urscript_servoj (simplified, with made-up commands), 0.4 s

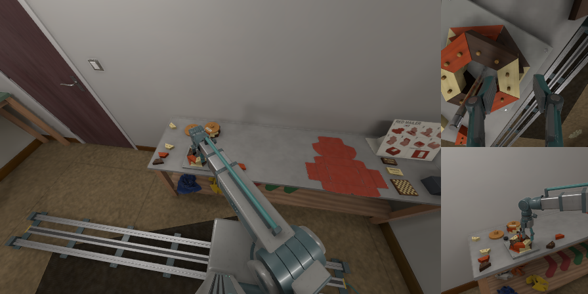R joints -38 82 77 77 0 -82 -82, 530 374 97, 0 0 -100, -87 -49 0, 51. Torso joints 552. Base. Camera 28 180 899, 60 8 -80, 14 -99 0
servoj([-0.6611, 1.4356, 0.077, 0.077, 0.0018, -1.4324, -1.4229])
rq_move(119)
set_torso([0.552])
set_base([0.000, 0.000, 0.0000])

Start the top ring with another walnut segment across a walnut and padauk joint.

servoj([-0.5522, 1.3891, 0.036, 0.036, 0.0030, -1.3851, -1.4277])
